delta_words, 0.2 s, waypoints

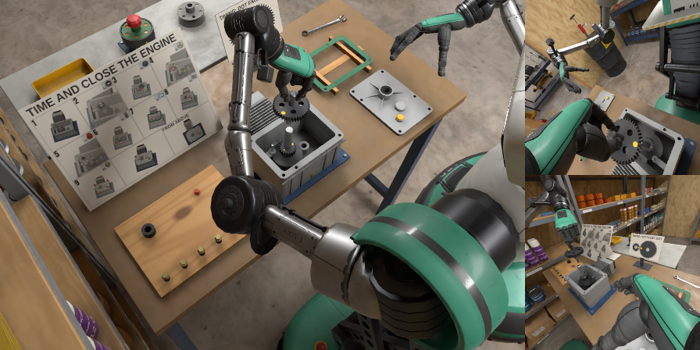R 375 798 772, -31 71 -64, -90 0 44, 96, tips 15 -12 123, 21 106 124, 4 106 125, -13 107 122, -28 104 102. L 70 765 642, -4 100 -1, -98 -5 -17, 2, tips 16 -35 124, 16 -58 126, 7 -45 63, -10 -43 56, -22 -42 51. Base. Camera 1926, 0 87 50, 100 0 0

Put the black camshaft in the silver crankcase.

R right 0t500500500i500500500m500500500r500500500 L right 33 away 19 cw 9 close 1t502483494i502516494m500500500r500500500l500500500 B500500500
